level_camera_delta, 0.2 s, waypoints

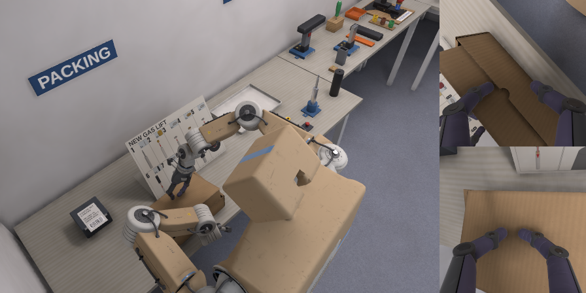R -218 1153 778, -32 93 -17, 67 34 66, 15, tips 0 -16 146, 0 16 146. L -99 1188 674, -12 79 60, -10 60 -80, 54, tips 0 34 146, 0 -36 147. Base. Camera 1276, -3 74 67, 100 4 0

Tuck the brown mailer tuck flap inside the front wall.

R503511497500500500506t500499500i500506502 L490492481500500500497t500500500i500503499 B500500500
